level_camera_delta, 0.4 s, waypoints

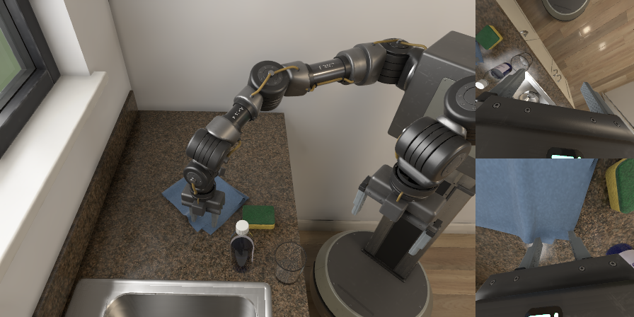R -93 817 547, -4 100 -4, 96 2 -29, 52. L 285 542 348, 0 100 0, 69 0 -72, 110. Camera 850, 0 72 70, 100 -1 0

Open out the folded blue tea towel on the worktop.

R468495491484550507486 L500500500
